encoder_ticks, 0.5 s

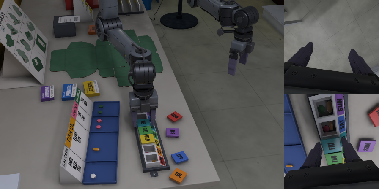R joints -6 -1 26 101 21 -95 -3, 341 -436 844, 0 0 -100, 69 73 0, 53. L joints 22 -10 -34 77 22 -102 14, 493 -16 929, 0 0 -100, 0 100 0, 94. Torso joints 550. Base. Camera 925 -1210 1669, -49 64 -59, 80 61 0
1978,2037,2345,3197,2287,962,2008,53,2301,1932,1656,2929,2296,885,2210,94,550,0,0,2048

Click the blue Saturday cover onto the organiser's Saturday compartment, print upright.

2036,2074,2327,3156,2275,934,2012,53,2303,1931,1657,2927,2295,886,2209,94,550,0,0,2048
